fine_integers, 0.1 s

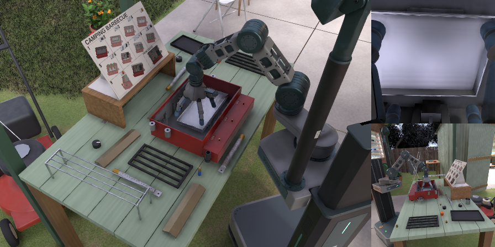R 492 345 75, 1 -1 -100, -1 100 -1, 160, tips 0 -93 157, 92 0 157, 0 93 158, -93 0 158. Base. Camera -599 712 1167, 67 -19 -72, -29 -96 -1
49195,34498,7534,-83,31336,-83,16040,0,-9290,15726,9242,0,15741,0,9276,15752,-9253,0,15789,0,0,0

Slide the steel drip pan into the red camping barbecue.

48879,33764,7920,62,31272,-236,14387,0,-7990,15726,8042,0,15741,0,8076,15752,-8153,0,15789,1,0,0
